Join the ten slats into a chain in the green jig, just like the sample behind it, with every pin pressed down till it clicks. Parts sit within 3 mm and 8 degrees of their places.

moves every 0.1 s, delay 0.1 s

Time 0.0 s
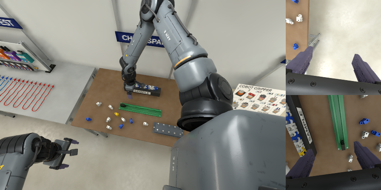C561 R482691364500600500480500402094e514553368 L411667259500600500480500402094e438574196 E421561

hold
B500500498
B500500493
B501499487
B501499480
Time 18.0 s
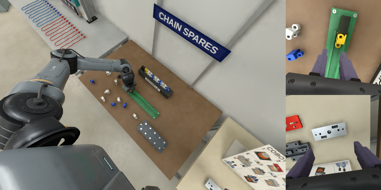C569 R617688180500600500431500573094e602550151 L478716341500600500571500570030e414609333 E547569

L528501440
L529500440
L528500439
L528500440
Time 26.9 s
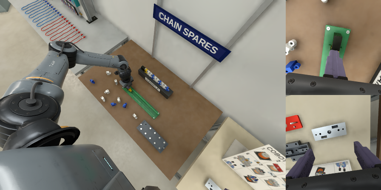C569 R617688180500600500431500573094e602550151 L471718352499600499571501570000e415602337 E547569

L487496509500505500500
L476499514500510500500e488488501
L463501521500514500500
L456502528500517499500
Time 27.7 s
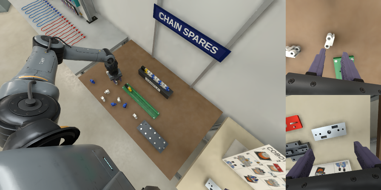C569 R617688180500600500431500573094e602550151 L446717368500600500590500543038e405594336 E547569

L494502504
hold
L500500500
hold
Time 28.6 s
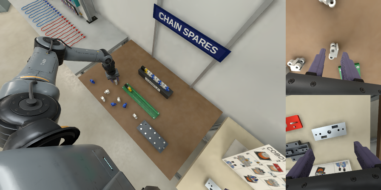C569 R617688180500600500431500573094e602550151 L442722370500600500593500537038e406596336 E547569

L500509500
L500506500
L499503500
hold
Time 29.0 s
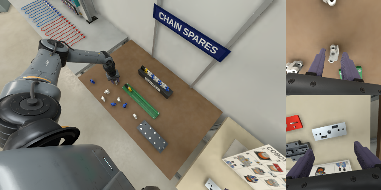C569 R617688180500600500431500573094e602550151 L442725370500600500593500537038e408598336 E547569

hold
L500500500500500500462
hold
hold
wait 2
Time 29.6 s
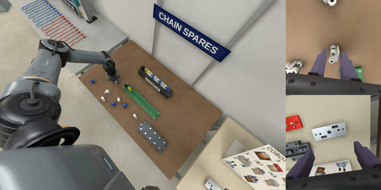C569 R617688180500600500431500573094e602550151 L442725370500600500593500537026e408599335 E547569

hold
hold
hold
L501492500
L504482498500499500500
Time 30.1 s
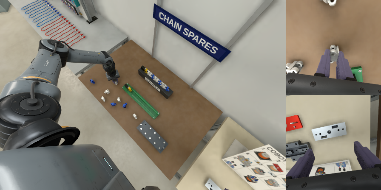C569 R617688180500600500431500573094e602550151 L442725370500600500593500537018e408599335 E547569

L512471492500496500500
L523467484500493500500
L536473475500490500500
L545483468499488500500e511500505
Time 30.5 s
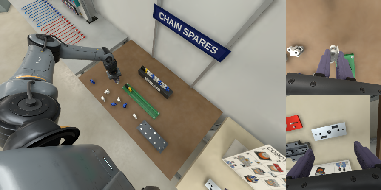C569 R617688180500600500431500573094e602550151 L449712365500600501590500544018e403592336 E547569

L551492465499486500500
L550497466500485500500
L546501467500487500500
L540504471500489500500
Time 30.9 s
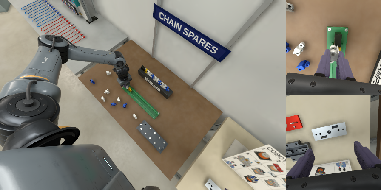C569 R617688180500600500431500573094e602550151 L471709350500600500578500562018e410595338 E547569

L528510480500492500500
L516517489499495500500
L506518495
L502515499
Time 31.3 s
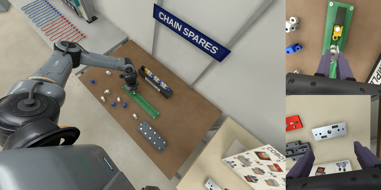C569 R617688180500600500431500573094e602550151 L482714342500600499571501570018e420602338 E547569

L500508500
L500502500
hold
hold
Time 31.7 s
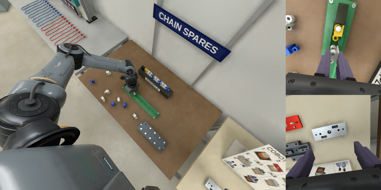C569 R617688180500600500431500573094e602550151 L482717342500600499571500570018e421605337 E547569

L499506501501499500500
L499511502
L499512502500499500500
L497510504
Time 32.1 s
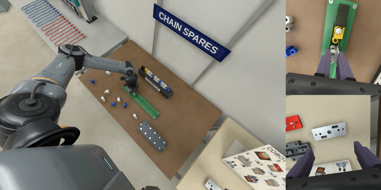C569 R617688180500600500431500573094e602550151 L481720343500600500571500571018e422606336 E547569

L494506506
L492502508
L492500508
L493500507
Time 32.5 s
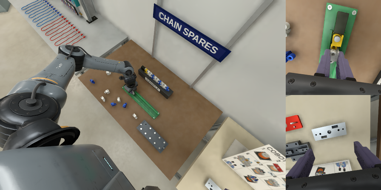C569 R617688180500600500431500573094e602550151 L479722346500600500570500571018e422606336 E547569

L495500505
L497500503500500500512
hold
hold
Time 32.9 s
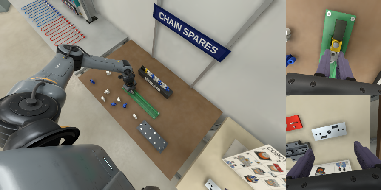C569 R617688180500600500431500573094e602550151 L477722347500600500570500571018e420606336 E547569

hold
hold
hold
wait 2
L501493500
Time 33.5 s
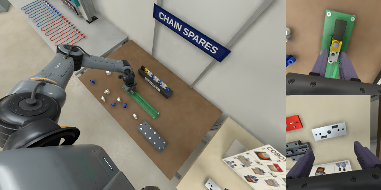C569 R617688180500600500431500573094e602550151 L477722347500600500570500571030e420606336 E547569

L501486499e498491504
L501485495
L503487488
L507493473
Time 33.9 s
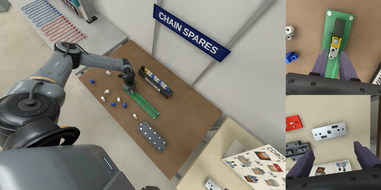C569 R617688180500600500431500573094e602550151 L477718347500600500571500571030e419603337 E547569

L511498459
L514501448
L515500444
L515500442
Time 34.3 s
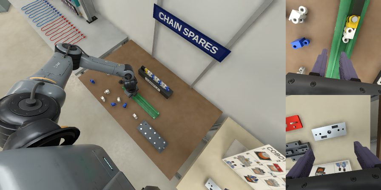C569 R617688180500600500431500573094e602550151 L482716330500600500571500571030e420605336 E547569

L516500442e521517494
L515501441500501501500
L516500442
L515501441
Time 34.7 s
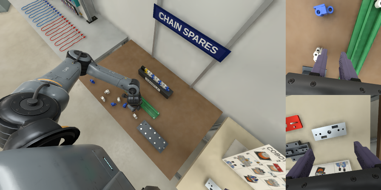C569 R617688180500600500431500573094e602550151 L489716305500600500571500571030e428613333 E547569

L515501443
L514502447
L513503455
L508503469
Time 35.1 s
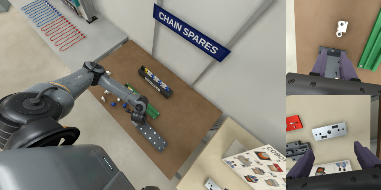C569 R617688180500600500431500573094e602550151 L495716280500600500571500570030e441624326 E547569

L504502483
L501501493
hold
hold
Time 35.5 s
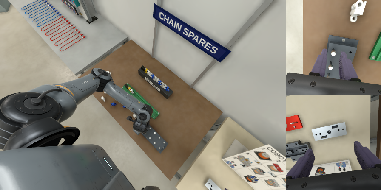C569 R617688180500600500431500573094e602550151 L498717271499600500571500570030e447628321 E547569

hold
L501505500
L501510500
L501510500
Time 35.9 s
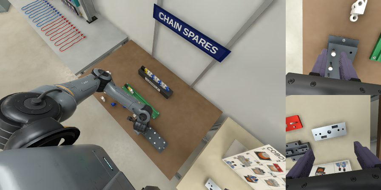C569 R617688180500600500431500573094e602550151 L498719270499600500571500570030e447629321 E547569

L500507500
L500503500500500499500
L500501500
hold
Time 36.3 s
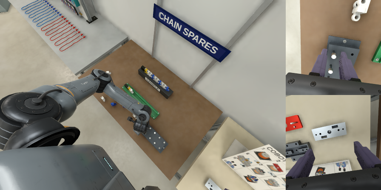C569 R617688180500600500431500573094e602550151 L498721270500600500571500570030e446629320 E547569

L501500500500500500470
Le503498502
hold
hold
